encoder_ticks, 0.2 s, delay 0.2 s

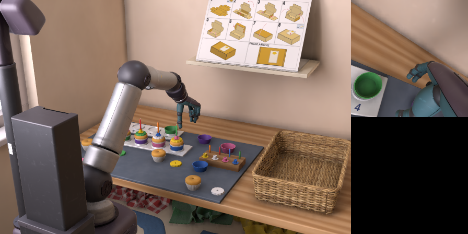R joints 4 40 13 71 -29 37 33, 724 37 82, 0 0 -100, 98 -18 0, 69, tips 15 5 125, 23 89 126, 6 89 125, -10 40 66, -21 39 60. Torso joints 521. Camera -892 -821 830, 81 46 -37, 49 -87 -2
2089,2498,2200,2854,1714,2468,2420,69,15,5,125,23,89,126,6,89,125,-10,40,66,-21,39,60,521

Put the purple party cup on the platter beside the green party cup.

2248,2513,2287,2863,1772,2431,2218,69,15,5,125,23,89,126,6,89,125,-10,40,66,-21,39,60,521
